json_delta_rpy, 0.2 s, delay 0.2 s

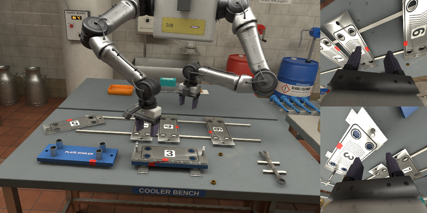R 493 -50 126, 0 0 -100, -35 -94 0, 59. L 167 70 127, 0 0 -100, 34 94 0, 59. Base. Camera 1349 185 606, -90 -20 -39, -23 97 5

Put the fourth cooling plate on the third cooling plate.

{"right": {"position": {"x": -23.5, "y": 19.6, "z": -6.0}, "rotation": {"roll": 0.0, "pitch": 0.0, "yaw": 8.3}}, "left": {"position": {"x": -29.0, "y": -31.8, "z": -6.2}, "rotation": {"roll": -0.2, "pitch": 0.2, "yaw": 8.4}}}
